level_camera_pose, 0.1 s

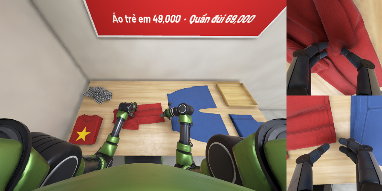R 192 769 285, 0 98 18, 100 0 1, 22, tips 0 -20 146, 12 19 147, -12 19 147. L -88 849 351, 0 100 0, 56 0 83, 32, tips 0 25 146, 12 -24 147, -12 -24 147. Base. Head 0 57. Camera 1678, 0 84 54, 100 0 0
R548692321500598518600500501022t500500500i500500500m500500500 L478712338500600500556500583032t500500500i500500500m500500500 B500500500 E500500

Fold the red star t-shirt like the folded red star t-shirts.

Ri500501500 L478714338500600500556500583023t500495499i500504499m500504499
